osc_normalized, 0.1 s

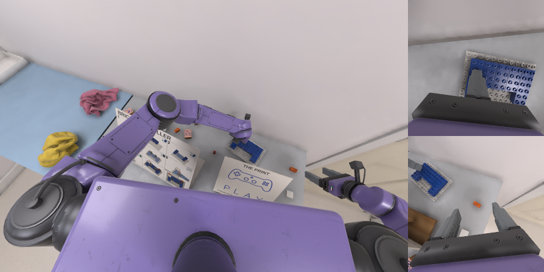R 300 -453 148, 56 19 -81, 32 -95 0, 72. L 469 -135 45, 24 -14 -96, -49 -87 0, 0. Base. Head 8 64. Camera 108 9 767, 44 6 -90, 14 -99 0

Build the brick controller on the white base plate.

[0.000, 0.000, 0.000, 0.000, 0.000, 0.000, -0.54, 0.000, 0.003, -0.007, 0.000, 0.000, 0.000, 1.00, 0.000, 0.000, 0.000, 0.000, 0.000]
